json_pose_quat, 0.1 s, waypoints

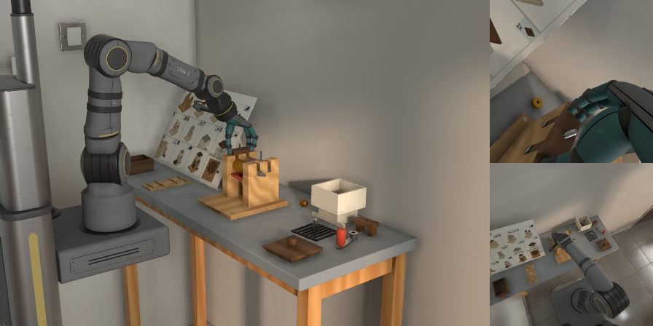R 471 30 147, 0 -1 -100, 100 2 0, 53, tips 13 5 104, 18 71 105, 3 71 105. Base. Camera -492 -1412 610, 54 79 -28, 83 -56 -1
{"arm": {"position": [0.471, 0.030, 0.147], "rotation": [0.005, 0.701, 0.713, -0.002], "gripper": 0.053, "thumb": [0.013, 0.005, 0.104], "index": [0.018, 0.071, 0.105], "middle": [0.003, 0.071, 0.105]}, "base": [0.000, 0.000, 0.000]}

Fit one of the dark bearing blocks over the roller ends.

{"arm": {"position": [0.472, 0.030, 0.146], "gripper": 0.066, "thumb": [0.013, -0.002, 0.104], "index": [0.018, 0.080, 0.105], "middle": [0.003, 0.079, 0.105]}, "base": [0.001, -0.001, 0.000]}
